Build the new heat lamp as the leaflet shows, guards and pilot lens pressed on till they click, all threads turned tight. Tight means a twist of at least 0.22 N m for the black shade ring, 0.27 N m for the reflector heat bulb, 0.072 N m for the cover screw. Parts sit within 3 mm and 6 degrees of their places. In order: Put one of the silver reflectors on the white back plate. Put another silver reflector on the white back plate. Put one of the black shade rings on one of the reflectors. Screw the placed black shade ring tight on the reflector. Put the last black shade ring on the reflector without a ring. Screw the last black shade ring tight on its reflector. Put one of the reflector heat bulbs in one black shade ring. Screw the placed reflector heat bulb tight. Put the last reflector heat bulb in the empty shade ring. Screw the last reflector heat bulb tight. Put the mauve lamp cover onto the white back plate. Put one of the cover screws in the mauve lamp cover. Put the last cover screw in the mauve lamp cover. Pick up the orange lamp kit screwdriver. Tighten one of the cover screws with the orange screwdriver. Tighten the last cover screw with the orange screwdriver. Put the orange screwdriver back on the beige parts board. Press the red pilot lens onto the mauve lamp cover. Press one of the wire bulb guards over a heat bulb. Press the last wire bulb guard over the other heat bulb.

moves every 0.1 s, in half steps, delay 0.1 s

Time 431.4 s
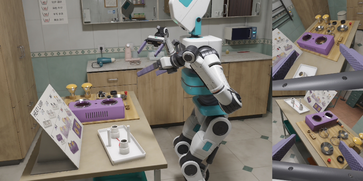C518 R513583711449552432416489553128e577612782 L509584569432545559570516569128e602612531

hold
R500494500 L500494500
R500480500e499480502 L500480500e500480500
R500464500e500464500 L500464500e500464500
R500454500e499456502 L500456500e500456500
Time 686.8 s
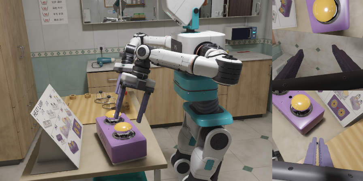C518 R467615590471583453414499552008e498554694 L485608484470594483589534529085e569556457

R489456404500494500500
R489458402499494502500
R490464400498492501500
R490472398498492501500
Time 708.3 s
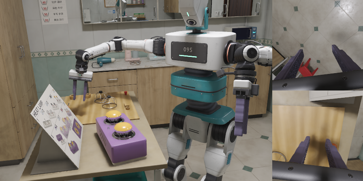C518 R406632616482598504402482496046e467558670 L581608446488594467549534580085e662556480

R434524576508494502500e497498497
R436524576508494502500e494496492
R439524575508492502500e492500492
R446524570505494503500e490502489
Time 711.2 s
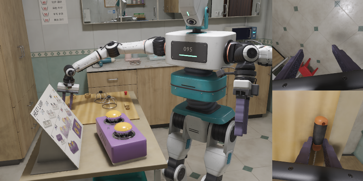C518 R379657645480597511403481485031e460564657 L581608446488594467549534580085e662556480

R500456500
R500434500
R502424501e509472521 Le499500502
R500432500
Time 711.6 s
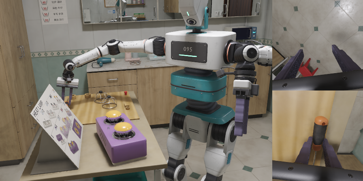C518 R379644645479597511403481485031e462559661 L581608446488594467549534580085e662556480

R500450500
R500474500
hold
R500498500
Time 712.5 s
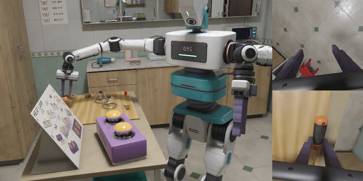C518 R380637649480597512403481487031e463558664 L578609446487594467551534579085e661556479

B500500446
R501500504 L498500501 B500500439
B500500437
B500500440
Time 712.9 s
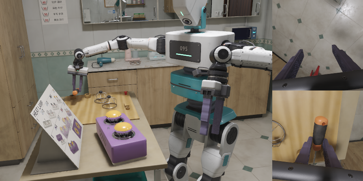C518 R393637684482597515402481504031e475558682 L552609450482594470564534569085e642556469

B500500448
B500500462
R499498498 B500500479
R497498495 L502500499
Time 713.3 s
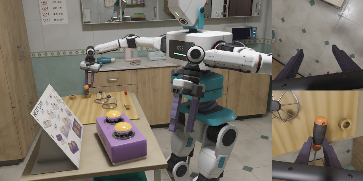C518 R407637710484597517403481518031e491558699 L531609456478594473573534559085e621556461

L503500497
R499500498
hold
hold
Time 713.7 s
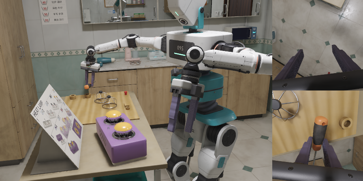C518 R407637710484597517403481518031e491558699 L531608455478594473573534559085e620556461

hold
hold
R511492476498496499500 L488494522499510504500
R524482450494492498500 L474486543500520506466
R535474431492490498500 L466480557500528508500
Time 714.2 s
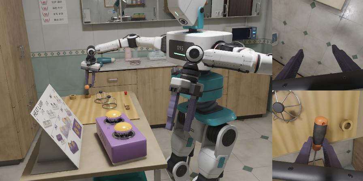C518 R408636706484597516403482516031e492557700 L529608459475593474575536555085e620556461

R542472414489488495500 L461478566499532510500
R546472405487486494500 L460478570499534510500
R547474403487484494500 L460480572499534510500
R547474403487482494500 L462480573499534510500
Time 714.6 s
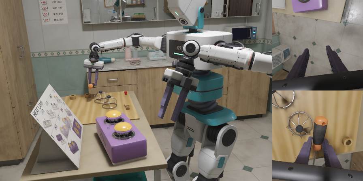C518 R419629685486599506401485506031e499557706 L520602475461590482584543532051e615555460

R547476401487482494500 L462482573501534511500
R547478401485482494500 L464482573501534511500
R548478399483482493500 L466482574499534510500e474492497
R548480399483480493500 L466482574499534510500e471486499
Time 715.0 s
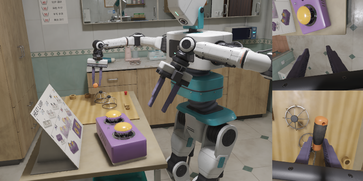C518 R428625666489599495401488496031e501557707 L513599490452587492586549513051e610555459

R548480399485480494500 L466480574499534510500e465492499
R548482399485478494500 L467480576501534511500e465498499
R548484399483478493500 L471482577501534511500e465496501
R549484401481478493500 L473482578499534510500
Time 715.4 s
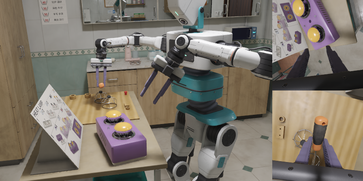C518 R439620643494598483402491481031e499556705 L505594506445583505583555490051e603553459

R549482401481478493500 L472482580499534510500
R552482400483476493500e477488479 L474482582501534511500
R553480402483476493500e475486477 L476482581501534511500
R553478404483478493500e475488477 L478482583499532510500
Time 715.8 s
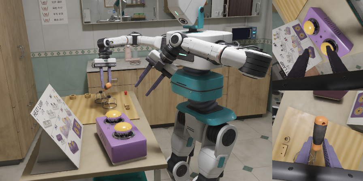C518 R450617621503595470407492465031e494555702 L499590524442579519573561469051e593552459

R553478404481478493500 L479482586499532510500
R554474407481478493500 L481480586501534511500
R556470407483478495500 L485480587501534511500e448496515
R557468410485480496500 L487482588499534510500e445492518
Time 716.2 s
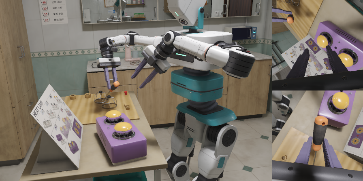C518 R464610598515590458415491449031e486552693 L495586546443574536556567450051e577551463

R557464412485480494500 L489482586499532510500e447494519
R556462416485480494500 L492484570500526508500
R554464421485482496500 L495488550500518506500
R544470437488488497500 L497494526501510504500
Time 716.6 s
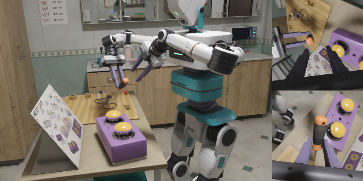C518 R475603581524585453422488439031e481550686 L493583560447572545542569440051e568550467

R532476457492492498500 L500498508
R516486477494496498500
hold
hold
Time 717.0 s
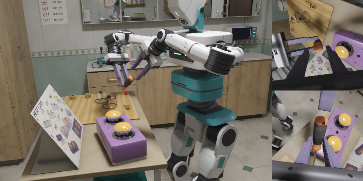C518 R481599573528582450425486435031e477549680 L493582562447571547539569440051e566550468

hold
hold
L492514508
L483528518
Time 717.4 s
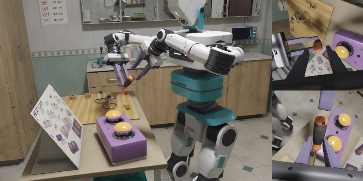C518 R481599573528582450425486436031e477549680 L492583563447571547539569440051e565550468

L478534521
L478532521
L478530519
L481528518
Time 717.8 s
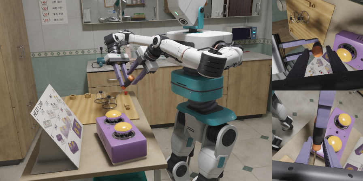C518 R481599573528582450425486436031e477549680 L487591568447571547539569439051e559554471

L483524516502502501500
L484520514
L492512508500500500500
hold
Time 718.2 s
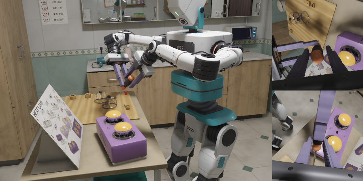C518 R481599573528582450425486436031e477549680 L484595571448571548539570440051e556556473

hold
L500500500500500500460
L500500500500500500460
L500500500500500500460
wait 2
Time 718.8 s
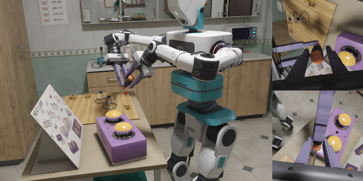C518 R481599573528582450425486436031e477549680 L484595571448571548539570440040e556556474

L500502500500500500469
L500500500
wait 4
R500500500500500500519
hold
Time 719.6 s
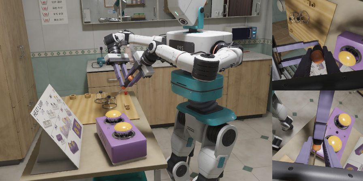C518 R481599573528582450425486436031e477549680 L484595571448570548539570440031e556557473

hold
hold
hold
hold
R497492505
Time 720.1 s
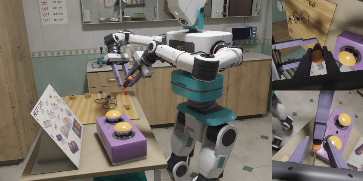C518 R481599573528582450425486436050e477549680 L484595571448571548539570440031e556557474

R492478514
R488466522 L500500500
R487458525e511484513
R487456525
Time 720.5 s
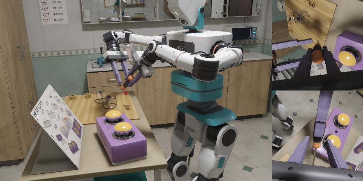C518 R479595576528582450425486436050e478548682 L484595571448570548539570440031e556557474

R488464522
R492478514
hold
hold
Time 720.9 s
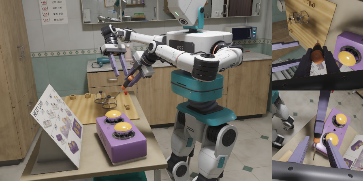C518 R477587580528582450425486436050e480546684 L484595571448570548539570440031e556557474

R500500500
hold
L505494491497500497500
L512486472490500489500
